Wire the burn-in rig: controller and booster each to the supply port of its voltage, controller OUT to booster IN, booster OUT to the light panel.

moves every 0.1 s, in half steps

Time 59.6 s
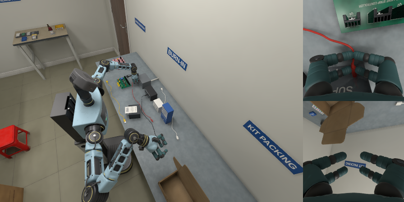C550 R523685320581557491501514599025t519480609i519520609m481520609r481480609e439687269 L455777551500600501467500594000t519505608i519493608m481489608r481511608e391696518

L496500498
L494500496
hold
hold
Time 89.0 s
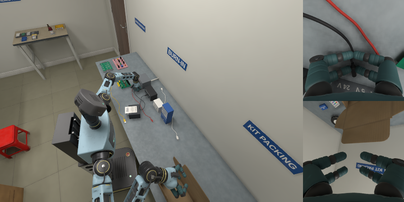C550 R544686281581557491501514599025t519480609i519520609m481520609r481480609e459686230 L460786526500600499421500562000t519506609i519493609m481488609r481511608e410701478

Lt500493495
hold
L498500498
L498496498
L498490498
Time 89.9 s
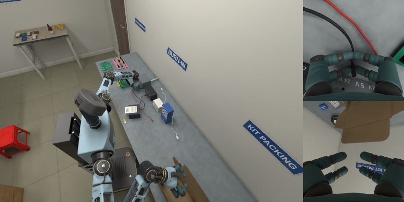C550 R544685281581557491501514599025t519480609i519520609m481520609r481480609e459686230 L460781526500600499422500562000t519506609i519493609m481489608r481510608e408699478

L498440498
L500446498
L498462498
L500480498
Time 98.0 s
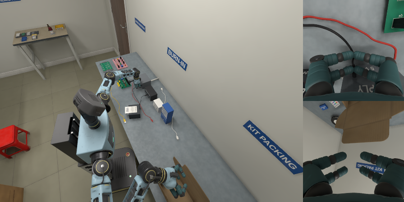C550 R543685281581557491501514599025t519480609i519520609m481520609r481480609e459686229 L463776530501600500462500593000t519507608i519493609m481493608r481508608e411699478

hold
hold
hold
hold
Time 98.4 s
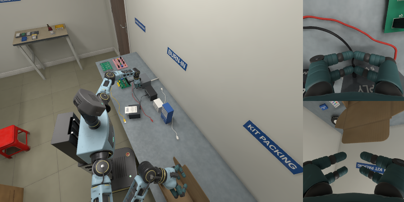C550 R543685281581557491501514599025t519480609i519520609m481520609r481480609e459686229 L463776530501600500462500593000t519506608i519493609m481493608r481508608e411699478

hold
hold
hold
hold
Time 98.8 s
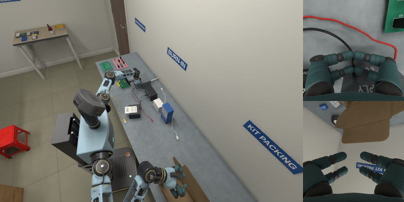C550 R543685281581557491501514599025t519480609i519520609m481520609r481480609e459686229 L463776530501600500462500593000t519506608i519493609m481493608r481508608e411699478

hold
L508504502
L502506500
L498506498
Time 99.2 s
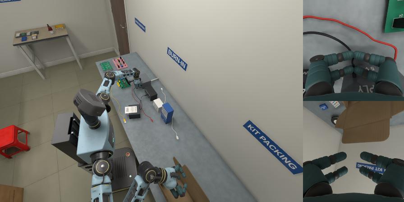C550 R543685281581557491501514599025t519480609i519520609m481520609r481480609e459686229 L463776530501600500462500593000t519506608i519493609m481493608r481508608e411699478

L496504496m500501499
L496504496
hold
hold
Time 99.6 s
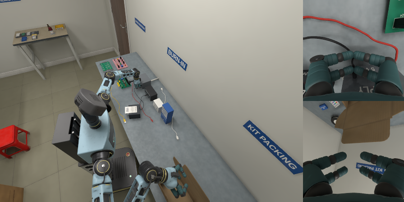C550 R544686281581557491502514599025t519480609i519520609m481520609r481480609e459686229 L463777530501600500463500593000t519506608i519493609m481493608r481508608e410698478

hold
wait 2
Lt500504500i500497499m500497500r500502500
Lt500512501i500489500m500491501r500508501
Lt500516500i500484500m500487501r500512501
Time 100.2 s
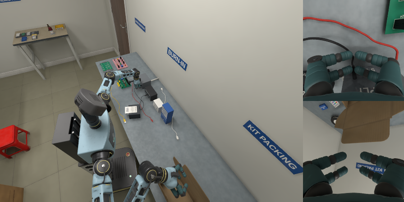C550 R544685281581557491501514599025t519480609i519520609m481520609r481480609e459686229 L463777529501600500463500593009t519513609i519488609m481489608r481511608e410698478

L498498498t500513500m500488501r500511501
Li500492500
Lt500502500
Lt500499500m500499500
Li500501500
Li500501500
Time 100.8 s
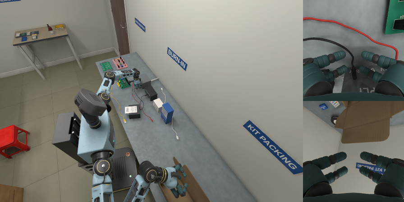C550 R544685281581557491501514599025t519480609i519520609m481520609r481480609e459686229 L463777529501600500463500593028t519522609i519478609m481479609r481520609e410698478

L498494498
L494478496t500499500i500501500
L492456494502500498500
L491424486511506485500
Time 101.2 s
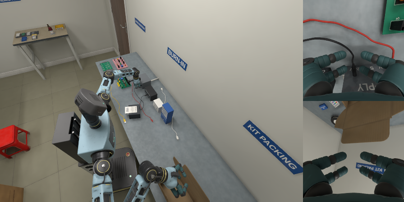C550 R544685281581557491501514599025t519480609i519520609m481520609r481480609e459686229 L462773529501600501463500593026t519521609i519479609m481479609r481520609e408697478

L493402478525510471500
L504404464538514456500
L518420449548516446500e380408460
L535444438551518440500e398424455
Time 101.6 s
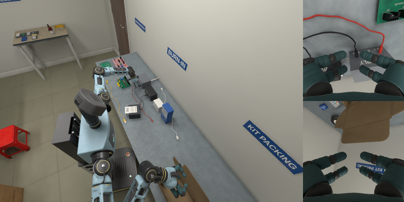C550 R544685281581557491501514599025t519480609i519520609m481520609r481480609e459686229 L464759525524595521468487594026t519521609i519479609m481479609r481521609e391684475

L549462432553520437500e420444458
L561478425553522441500e440478469
L566488417554524445500e455520480
L579496400550528456500e470550493
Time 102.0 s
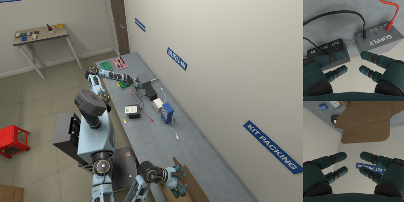C550 R544686281581558491501514599025t519480609i519520609m481520609r481480609e459686230 L473755515553573544471467590026t519521609i519479609m481479609r481521609e380678470

L593496386549530470500e502564510
L604492377543532486500e535556524
L606488375540530502500
L594488377535528512500
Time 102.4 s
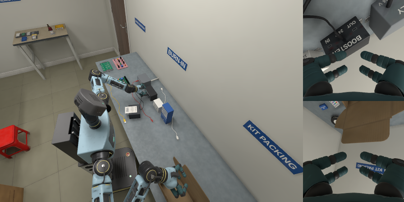C550 R544685281581557491501514599025t519480609i519520609m481520609r481480609e459686230 L489755496565558549483448584026t519521609i519479609m481479609r481521609e384687472

L579490384531526517500
L558492403525522515500
L539496428519516511500
L520498455510510508500
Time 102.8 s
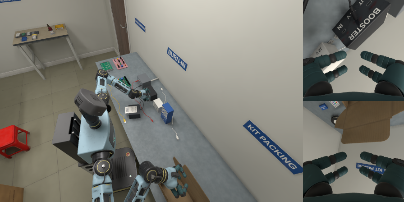C550 R544686281581558491501514599025t519480609i519520609m481520609r481480609e459686229 L498754482566557549496437578026t519521609i519479609m481479609r481521609e395691477

L509498478
hold
hold
hold
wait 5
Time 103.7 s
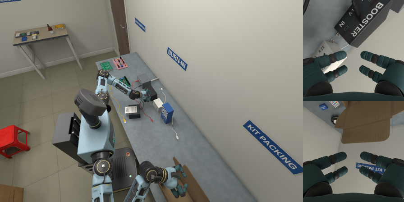C550 R544685281581557491501514599025t519480609i519520609m481520609r481480609e459686229 L500754479566557549499436576026t519521609i519479609m481479609r481521609e397692477

B499502500
B497512500
L498500502 B494525501
B492535501
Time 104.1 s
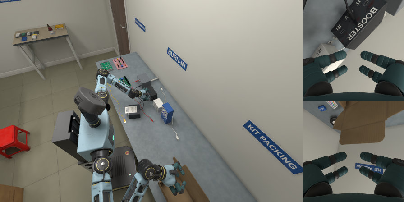C550 R541686286581558491501513599025t519480609i519520609m481520609r481480609e457686234 L497753485566557549499435576026t519521609i519479609m481479609r481521609e395692482

B492533501
B494522501
hold
hold
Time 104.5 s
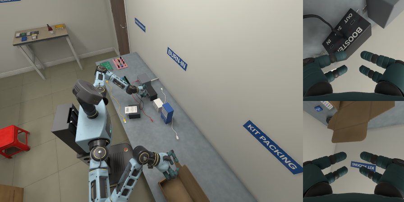C550 R536685296581557491501514599025t519480609i519520609m481520609r481480609e452686243 L492754494566557549499436577026t519521609i519479609m481479609r481521609e390692491

hold
hold
hold
hold
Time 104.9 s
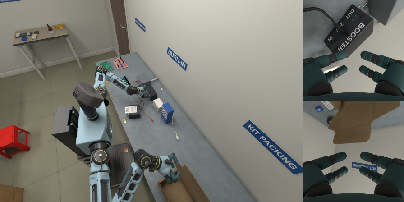C550 R537685295581557491501514599025t519480609i519520609m481520609r481480609e453686243 L492754493566557549499436577026t519521609i519479609m481479609r481521609e390692490

hold
hold
hold
L507498480504504504500
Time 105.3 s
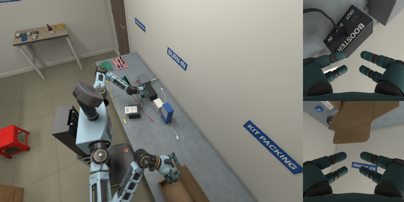C550 R537686294581558491501514599025t519480609i519520609m481520609r481480609e453686243 L492754493566557549499435576026t519521609i519479609m481479609r481521609e390692490

L514498457510508508500
L528496419519516513500
L537494382525522519500
L539492356529526523500
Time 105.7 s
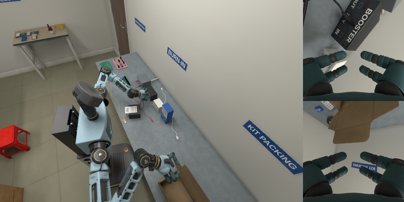C550 R537685295581557491501514599025t519480609i519520609m481520609r481480609e453686243 L497753480566557549510429569026t519521609i519479609m481479609r481521609e398695491

L535492344529526525500
L529494340518528535500e641534481
L523496345504528550500
L519496357487526563500
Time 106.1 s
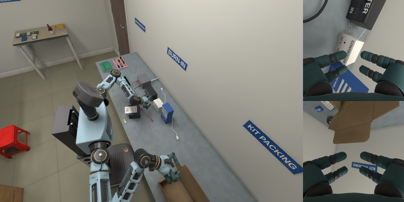C550 R537685295581557491501514599025t519480609i519520609m481520609r481480609e452686243 L502753455560566545535428559026t519521609i519479609m481479609r481521609e419701490

L516500371475524571500
L515504385463522574500
L513512395457520574500
L512528403451520574500
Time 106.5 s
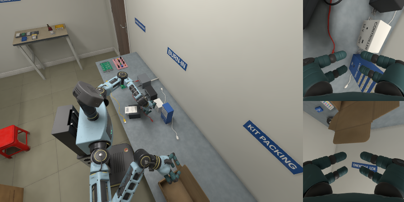C550 R537686294581558491501514599025t519480609i519520609m481520609r481480609e452686243 L504755436532591525566459563026t519521608i519479609m481479609r481521609e437701483

L510546411451518570500
L507572430459516556500
L506588452468512540500
L501584474481506523500
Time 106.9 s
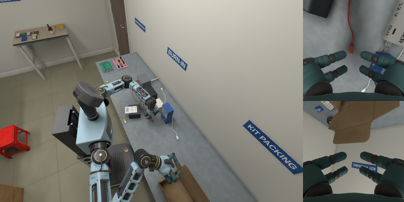C550 R537686294581558491501514599025t519480609i519520609m481520609r481480609e452686243 L505766424503600503578496562026t519521609i519479609m481479609r481521609e447705476

L500566490
L496540498
L498520502498500500500
hold
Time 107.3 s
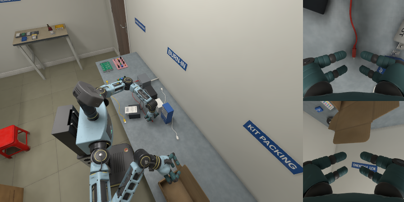C550 R537686294581557491501514599025t519480609i519520609m481520609r481480609e452686243 L505773424500600501579500561026t519521609i519479609m481479609r481521609e448709474

hold
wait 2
L494506506
L491516512500502498500
L487534521
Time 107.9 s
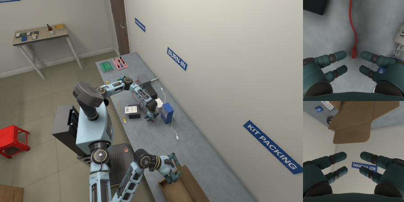C550 R537686294581558491501514599025t519480609i519520609m481520609r481480609e452686243 L504774424500600500579500561026t519521609i519479609m481479609r481521609e447709474

L483548525500504498500e482508511
L485556523
L489556517500504500500
L494544508
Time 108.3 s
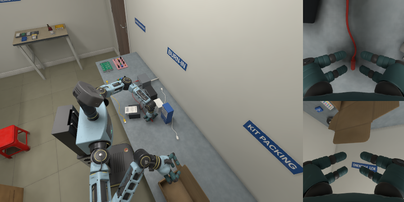C550 R537686294581557491501514599025t519480609i519520609m481520609r481480609e452686243 L502782428500600500580500560026t519521609i519479609m481479609r481521609e444711476

L496532504
L496518502
hold
hold
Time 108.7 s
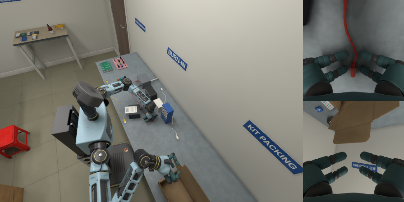C550 R537685294581557491501514599025t519480609i519520609m481520609r481480609e452686243 L502786428500600500581500559025t519521608i519479608m481480608r481521609e444712475

L498506502t500500501
Lm500499501
Li500500501
Lt500496501i500504501m500504501r500496501
hold
Lt500495501i500504501r500496501
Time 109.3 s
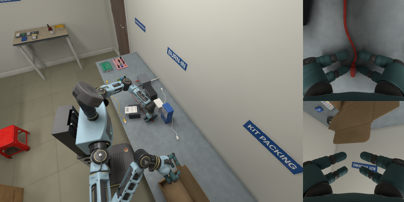C550 R537686294581557491501514599025t519480609i519520609m481520609r481480609e452686243 L502786428500600500581499559019t519517609i519482609m481483608r481518609e444712475

Lt500495500i500504500m500504500r500495500
Lt500495500i500504500m500504500r500495500
Lt500495500i500504500m500504500
Lt500496501i500504501m500504501r500496501
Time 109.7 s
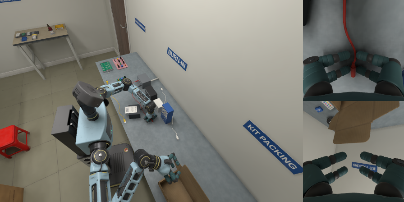C550 R537686294581557491501514599025t519480609i519520609m481520609r481480609e452686243 L502786428500600500581499559008t519511608i519487608m481487608r481513608e444712475

Lt500496501i500504501m500504501r500496501
Lt500496501i500504501m500499501r500501501
Lt500495501i500504501
Lt500495500i500505500
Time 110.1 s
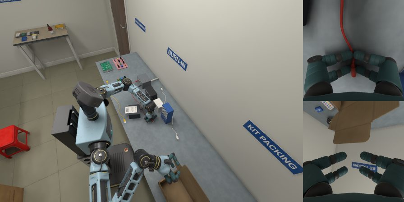C550 R537686294581557491501514599025t519480609i519520609m481520609r481480609e452686243 L502786428500600500581499559000t519506609i519491609m481487608r481512609e444712475

Lt500495501
Lt500499500i500505500
Lt500499499i500502499m500502499r500498499
Lt500496496i500507495m500507496r500493496
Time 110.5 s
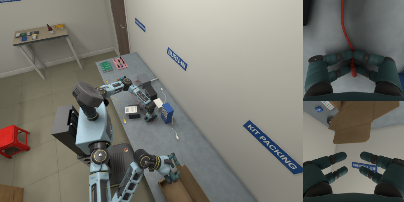C550 R537686294581557491501514599025t519480609i519520609m481520609r481480609e452686243 L502786428500600501581499559000t519506609i519492609m481487608r481513609e444712475

Lt500493495i500510493m500510494r500490494
Lt500493495i500510493m500510494r500490494
L498502502
L498500502
L498494502
L498486502
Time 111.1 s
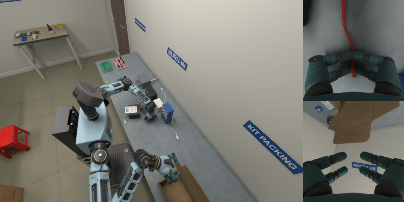C550 R537686294581558491501514599025t519480609i519520609m481520609r481480609e452686243 L502786428500600500581500559000t519505608i519492608m481488608r481510608e444712475

L498476500
L498462500
L496448500
L498442500
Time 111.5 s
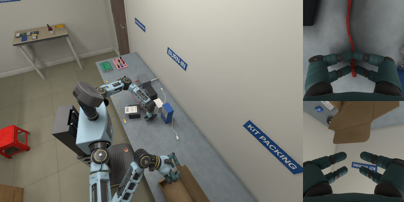C550 R537685294581557491501514599025t519480609i519520609m481520609r481480609e452686243 L502781428500600500580500559000t519505608i519492608m481488608r481510608e444711476

L498442500
L498456500
L498474500
hold
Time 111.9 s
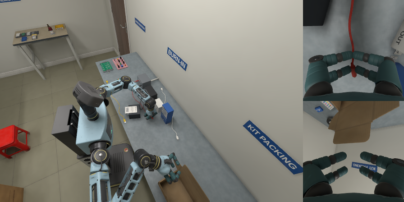C550 R537686294581557491501514599025t519480609i519520609m481520609r481480609e452686243 L502773428500600500581499559000t519505608i519492608m481488608r481510608e444708477

hold
L498498500
hold
L496496502
L491490514
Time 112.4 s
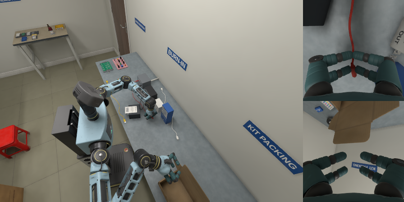C550 R537686294581558491501514599025t519480609i519520609m481520609r481480609e452686243 L502773428500600500581500559000t519505608i519492608m481488608r481510608e444708477

L485482531500496500500
L474482551500478500500
L465488564498456500500
L461494564498436500500
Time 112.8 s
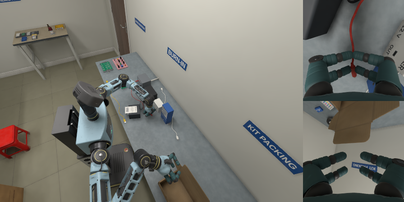C550 R537686294581558491501514599025t519480609i519520609m481520609r481480609e452686243 L498770436500600500572500570000t519505608i519492608m481488608r481510608e438706481

L463498556500424500500
L468498546500416500500e459488522
L472500539500414500500
L476502535500414500500
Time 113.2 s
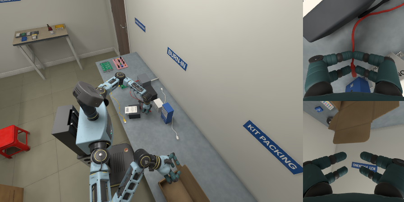C550 R537686294581557491501514599025t519480609i519520609m481520609r481480609e452686243 L494770443501600500539500592000t519505608i519492608m481488608r481510608e430705485

L478502535500414500500
L482506539500414500500
L488510545498416500500
L502520550498428500500
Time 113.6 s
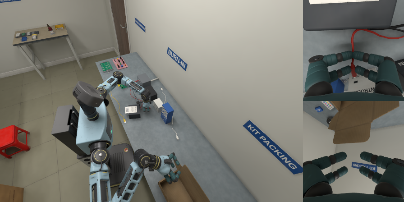C550 R537685294581557491501514599025t519480609i519520609m481520609r481480609e452686243 L491771450501600500487500599000t519505608i519492608m481488608r481510608e425704487

L515530555500446500500
L522534547500466500500
L524530533
L517520517
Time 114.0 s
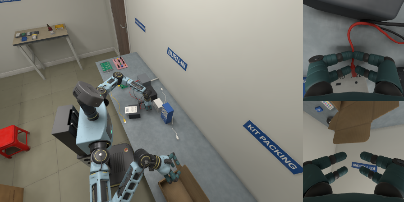C550 R537686295581558491501514599025t519480609i519520609m481520609r481480609e452686243 L495777457500600499468501595000t519505608i519492608m481488608r481510608e425706487

hold
hold
hold
hold
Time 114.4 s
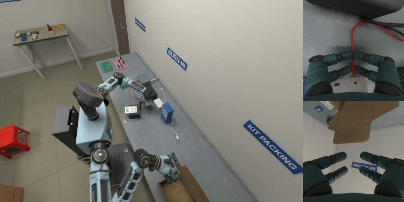C550 R537685294581557491501514599025t519480609i519520609m481520609r481480609e452686243 L495777457500600499468501595000t519505608i519492608m481488608r481510608e426706487

hold
hold
hold
hold
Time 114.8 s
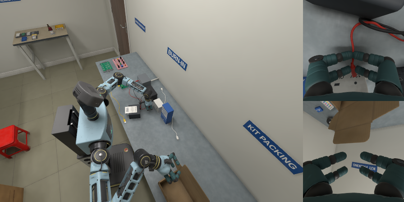C550 R537686295581557491501514599025t519480609i519520609m481520609r481480609e452686243 L495777457501600500468501595000t519505608i519492608m481488608r481510608e426706487

hold
hold
L508498504t500492494i500512490m500512491r500489491
L516498507502500502500i500513490r500488491
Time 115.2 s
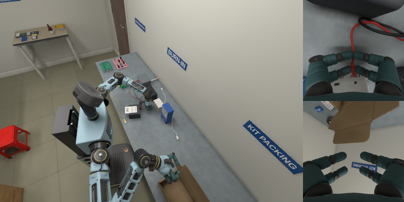C550 R537685295581557491501514599025t519480609i519520609m481520609r481480609e452686243 L496777458500600500468501595000t519504608i519492608m481489608r481510608e426706487

L520498509
L520500509
L514500509m500512491
L510498506
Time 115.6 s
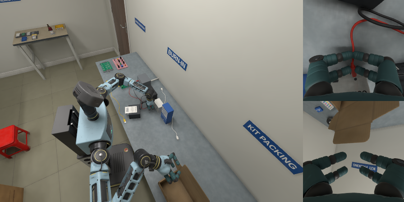C550 R537686295581558491501514599025t519480609i519520609m481520609r481480609e452686243 L499777459499600500468500595000t519504608i519493608m481489608r481510608e429707485

L508498506
L508498506
L508500506
L508500506
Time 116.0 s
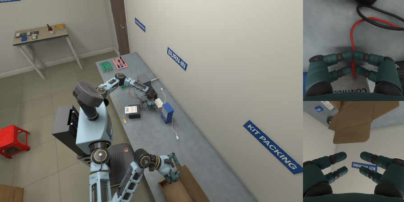C550 R537685294581557491501514599025t519480609i519520609m481520609r481480609e452686243 L501777460499600500468499595000t519504608i519493608m481489608r481510608e430707485

L508498506500500498500
L510498506
L510498506
L510498506
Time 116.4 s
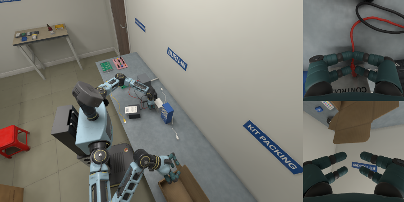C550 R537685294581557491501514599025t519480609i519520609m481520609r481480609e452686243 L502777460500600500468500595000t519504608i519493608m481489608r481510608e431707485

hold
hold
hold
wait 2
L504498504
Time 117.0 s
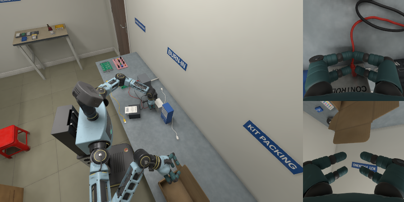C550 R537685294581557491501514599025t519480609i519520609m481520609r481480609e453686243 L502777461500600500468500595000t519504608i519493608m481489608r481510608e431707484

L506498506
hold
hold
L502500502
L498500500
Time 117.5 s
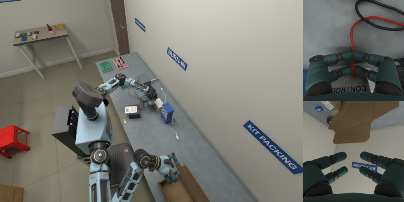C550 R537685294581557491501514599025t519480609i519520609m481520609r481480609e453686243 L503777461500600500468500595000t519504608i519493608m481489608r481510608e431707484

L494500498
L492500496
hold
hold
